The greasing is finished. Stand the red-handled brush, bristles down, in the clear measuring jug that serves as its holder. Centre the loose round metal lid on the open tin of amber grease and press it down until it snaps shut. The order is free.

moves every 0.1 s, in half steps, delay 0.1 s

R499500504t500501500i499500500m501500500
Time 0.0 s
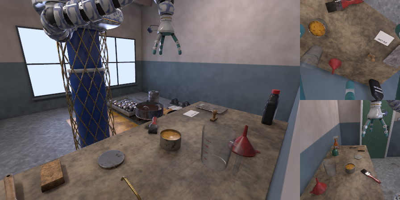C517 R518496453500600500574500568142t500418647i571541647m429541647e454433452

R501510492503506497500t500505500i496498500m504498500
R503528475512516491500
R502552452520528486500
R502572430528538480500t500503501i496497502m504497502
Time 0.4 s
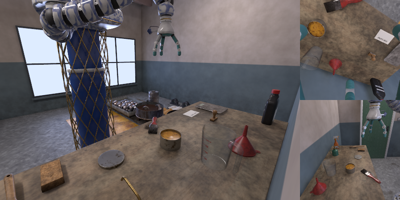C517 R518498450502600503576496564139t500423647i567539647m433539647e453434450

R499576427531540479500t500501500i501500500m499500500
R500570434528536480500t500502501i496497501m504497501
R501558445523532483500t500504501i493496501m507496501
R499552449521528484500t500499499i502501499m498501499
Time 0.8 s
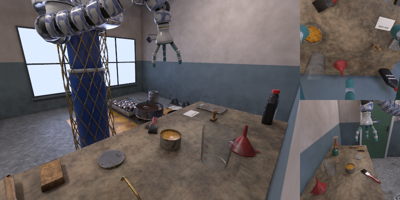C517 R519510438515597518587478544130t500426648i563536648m437536648e443450436

R500554447521530484500t500503500i499499500m501499500
R499562438526534482500t500497499i504503498m496503498e455612441
R498570434528536480500
R499580427532542477500
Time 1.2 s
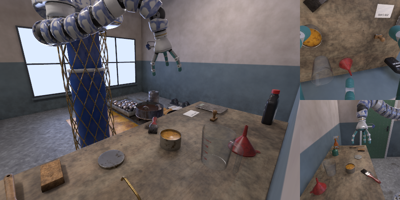C517 R519517430526593525590468529132t500426647i564537647m436537647e438458430

R496592411534548476500
R494596400535550474500
R490596399537550475500
R488592402534550476500
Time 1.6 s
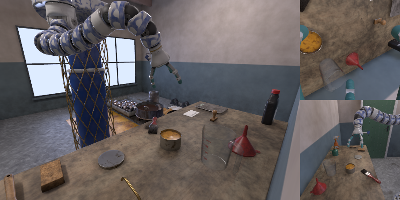C517 R519532416546582534588453496136t500424647i566538646m434538646e427482422

R485592405534550476500
R477592411531550479500
R467592416530548481500
R459590424527546484500
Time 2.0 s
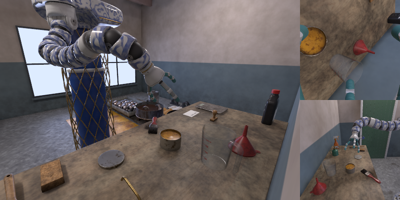C517 R518543402562571533578447468136t500424647i566538646m434538646e421497420

R452584427524546487500
R446578438520542490500
R442570449517540493500
R439562452515538495500
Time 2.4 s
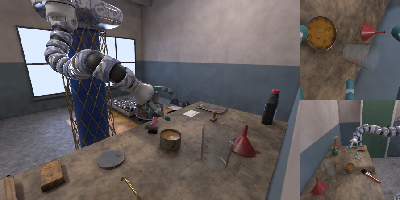C517 R510556390574562526564448443136t500424647i566538646m434538646e415516423

R431562456513536498500
R422558457512536502500
R411556459511538506500
R395558462509540510500
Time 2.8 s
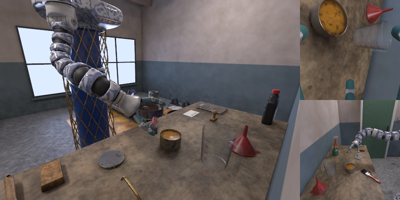C517 R499565381579560515550452428136t500424647i566538646m434538646e412528431

R379560463509540512500
R371560468507540515500e468538531
R369556468507540517500
R380548472507536517500
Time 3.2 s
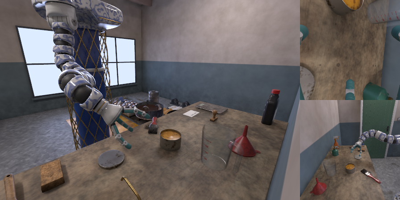C517 R480575375577564501535459416136t500424647i566538646m434538646e409536440

R401542481505528515500e475516506
R433524484503518510500
hold
R488504498501504503500
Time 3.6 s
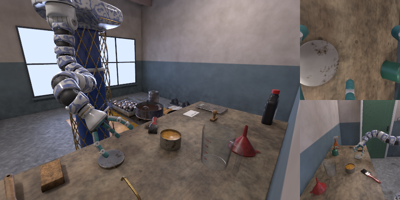C517 R464582371572569492525464410136t500424647i566538646m434538646e406539445

hold
hold
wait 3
R502498505
hold
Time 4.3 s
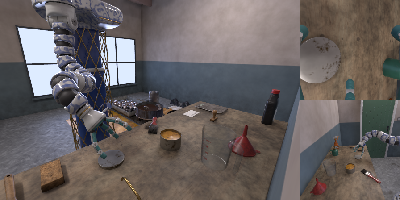C517 R464582371571570492524464410136t500424647i566538646m434538646e406538445

R502496505
R502498505
hold
hold
R498520499
